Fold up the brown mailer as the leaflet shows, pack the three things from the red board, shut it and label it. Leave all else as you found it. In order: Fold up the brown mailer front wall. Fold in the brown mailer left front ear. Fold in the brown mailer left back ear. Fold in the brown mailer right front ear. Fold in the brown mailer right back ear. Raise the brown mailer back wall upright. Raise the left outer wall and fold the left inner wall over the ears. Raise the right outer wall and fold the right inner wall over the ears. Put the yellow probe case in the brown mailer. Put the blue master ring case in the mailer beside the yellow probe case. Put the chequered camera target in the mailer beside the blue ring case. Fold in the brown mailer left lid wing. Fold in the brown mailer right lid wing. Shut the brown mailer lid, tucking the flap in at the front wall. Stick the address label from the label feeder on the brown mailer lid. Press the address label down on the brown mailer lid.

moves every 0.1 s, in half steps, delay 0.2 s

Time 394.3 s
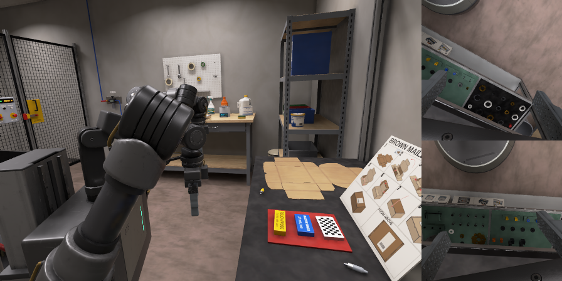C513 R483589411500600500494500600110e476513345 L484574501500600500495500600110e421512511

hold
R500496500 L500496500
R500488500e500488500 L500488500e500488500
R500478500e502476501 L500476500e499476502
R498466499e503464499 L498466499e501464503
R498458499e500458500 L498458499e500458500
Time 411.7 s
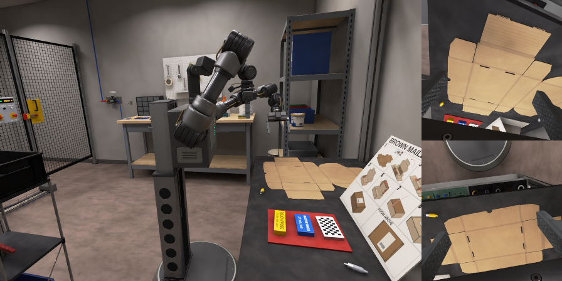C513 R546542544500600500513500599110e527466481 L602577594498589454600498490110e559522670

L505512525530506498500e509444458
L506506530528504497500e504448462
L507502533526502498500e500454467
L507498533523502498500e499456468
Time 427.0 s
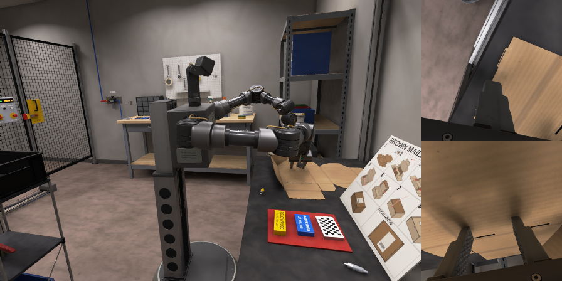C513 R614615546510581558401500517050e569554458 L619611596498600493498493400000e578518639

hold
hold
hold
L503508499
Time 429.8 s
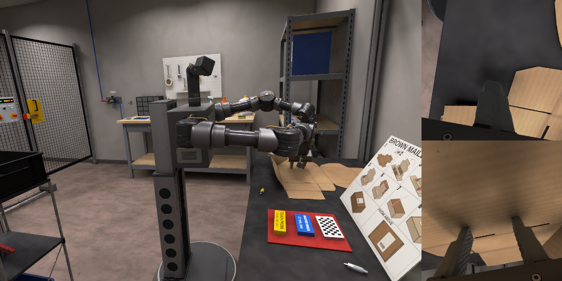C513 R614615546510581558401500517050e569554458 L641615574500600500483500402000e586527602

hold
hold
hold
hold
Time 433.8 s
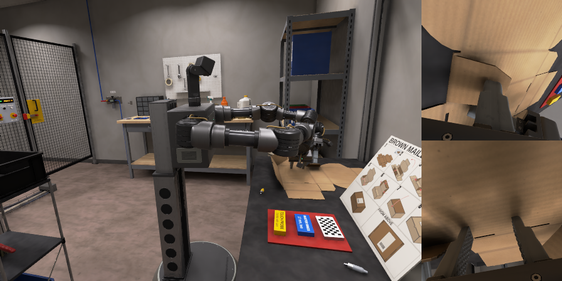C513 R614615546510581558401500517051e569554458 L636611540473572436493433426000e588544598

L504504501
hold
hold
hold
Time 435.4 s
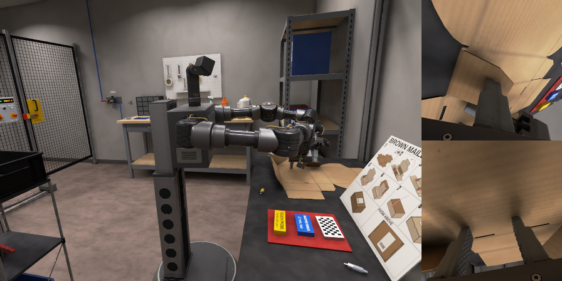C513 R614615546510581558401500517051e569554459 L637608543476575438508438422000e588542599

L508498546523474513500
R497522501 L505506539522472514500
R497506501 L491510532518470517500
R494490494496498499492 L475510524512468515500e498504575
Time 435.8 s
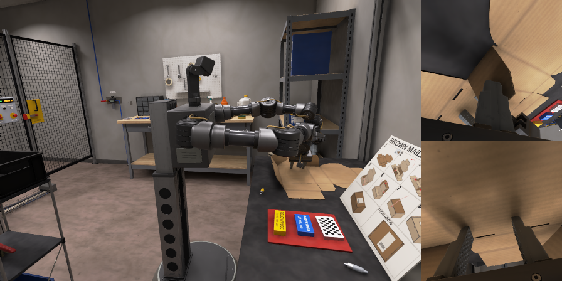C513 R614615546510581558401500517051e569554459 L639604553480583447529454416000e588537601

R482484462493498500500 L462504518508468513500e497508613
R468480429491500499483 L454494515506466509500e486514618
R459484406489502498500 L451492508504466508500e483516606
R460490401488502499475 L452496504503466509510e482514589
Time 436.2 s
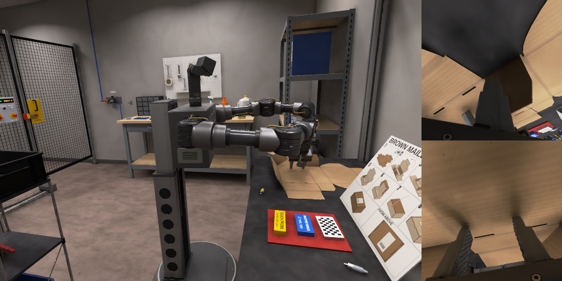C513 R613614543509583556401500516052e568552456 L634607559483586452552466422000e587538615

R459492403488500499500 L454500493501466513507e484516564
R459492406488500499474 L457502481500466514514
R460490404488500499500 L462504446499468516500
R460488404490500501493 L469504412499472516516
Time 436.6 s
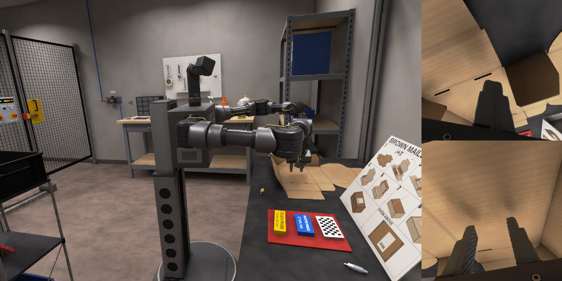C513 R604611523511587549402503517031e563549438 L624605560490586451573473437006e584541634

R460490401490500501500 L474506394499474516500
R460490401488502499495e454474431 L476506391498474518511
R459490406487502501500e454474436 L476504391498474518500
R453490411487500501495e450474441 L476504395496476517511
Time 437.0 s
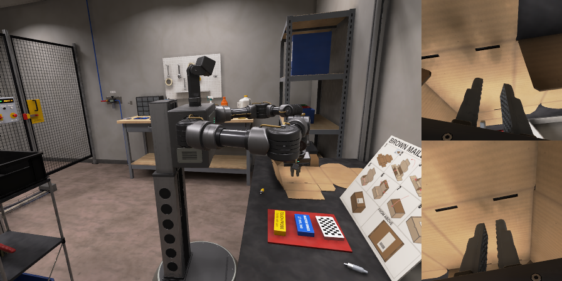C513 R595609503512590542402505518013e554546423 L617606544491585448587482455024e586546628

R439494426487500498500e449462447 L477504394496476517500
R424498445485502497500e457464460 L478506396497476515504
R410504474483502496500e476472479 L480518417499480512500
R408508501484502494500e496466499 L488530446499486509500
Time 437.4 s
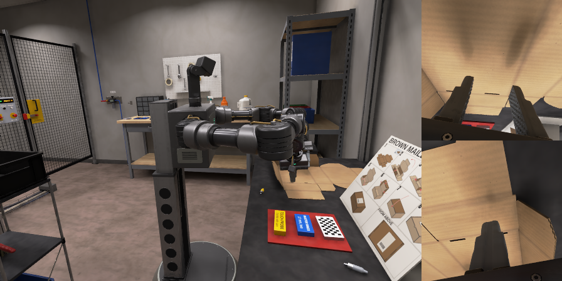C513 R585607485514593533402508518000e543539410 L612607522490583445596494472047e588550612

R432512537488502497500e530470534 L496536473
R463512559492500497500e553478561 L500536493
R486508546496500499500e542488549 L501536498498498499500
R495504518e517500518 L500534500
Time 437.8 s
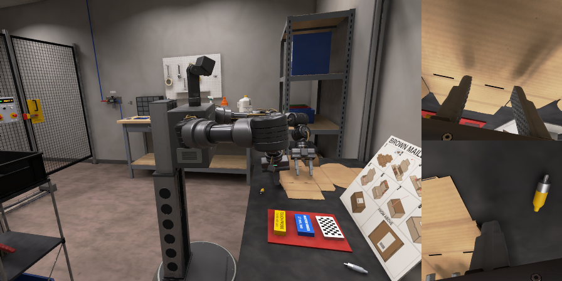C513 R567608484518596523403513519000e542533410 L609612508490582444598500482051e588555601

L497528501
R501502496
hold
hold
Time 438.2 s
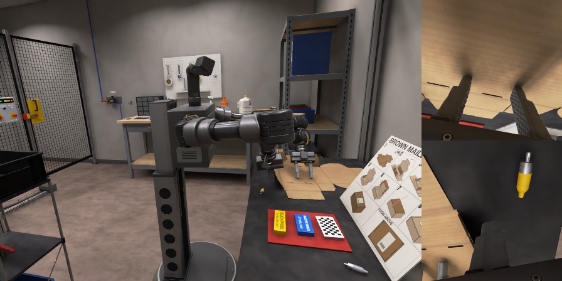C513 R565609490518596521403514519000e548532416 L609615508491581442599499483051e587557602

hold
hold
R506502499
R507502497
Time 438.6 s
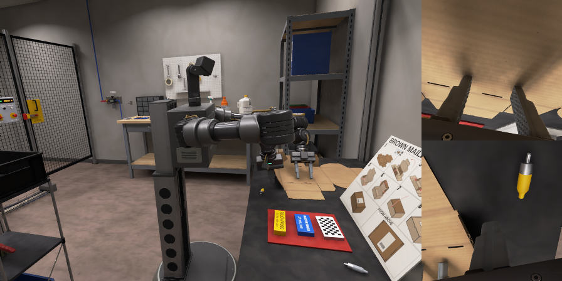C513 R565609490518596521403514519000e547532416 L609615508490581442599500483051e587558602

hold
hold
hold
R527504499
R550506497504500501500
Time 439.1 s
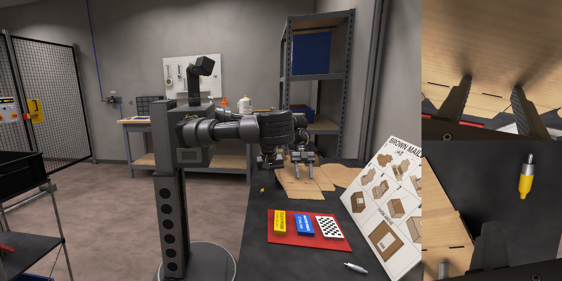C513 R565609490518596521403514519000e547532416 L609615508490581442599500483051e587558602

R560502497510500499500
R562494498516498498500
R559492508519498496500
R560494518522500496500
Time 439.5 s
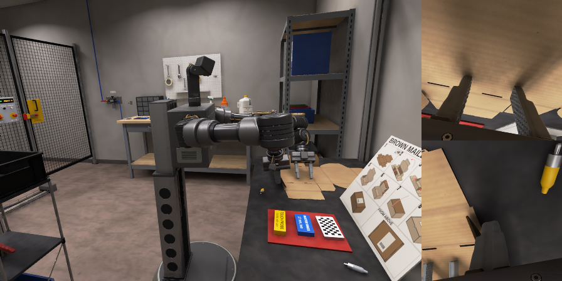C513 R573610489518595524403514519000e546534414 L609615508490581442599500483051e587558602

R552492534525498495500
R542490545528498494500
R531492554528500494500e501524498
R520498557525500495500
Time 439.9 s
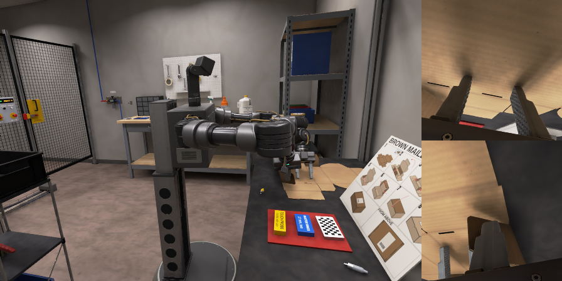C513 R584608493520590539403513520000e544540411 L609615508490581442599500483051e587558602

R506504559522498496500
R494512556517498497500
R483520551
R478522543503500499500
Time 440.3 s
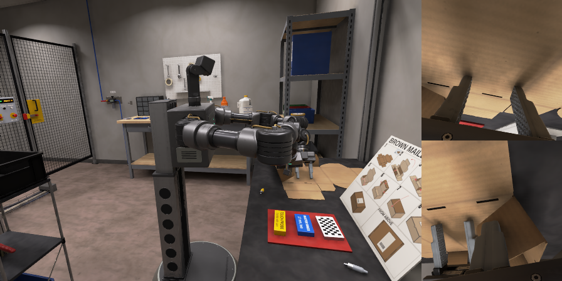C513 R588607505523580555403513521000e545546412 L609615508490581442599500483051e587557602

R485516526
R498506503500498500500
R516492472493490493500
R530480451484480487500
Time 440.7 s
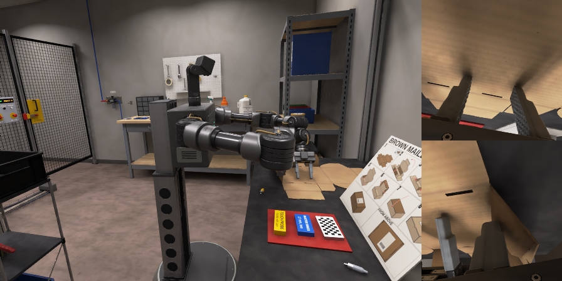C513 R585610514524578558403513521000e548550416 L609615508490581442599500483051e587557602

R525482444482472488500
R512492446479468491500
R505498446478468493500
R505500448480468494500
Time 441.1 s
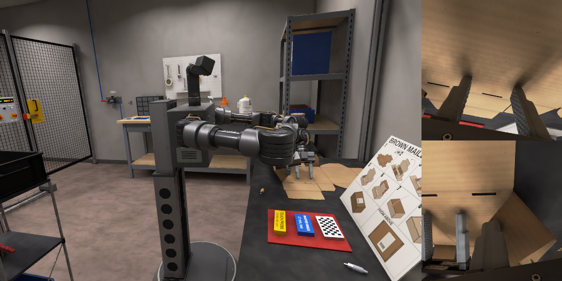C513 R588607506522581554403521507000e547545414 L609615508490581442599500483051e587557602

R506504451482468495500e497470498
R508504452483466493500
R509506453483466493500
R510506452483468496500
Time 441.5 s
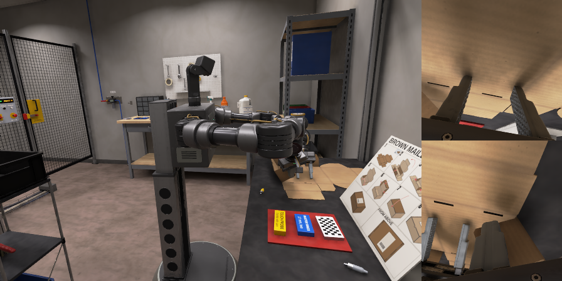C513 R588606495514588546405525480000e545539412 L609615508490581442599500483051e587557602

R510506452483466496500
R509506453483466496500
R511504454482466495500
R512504453482466495500
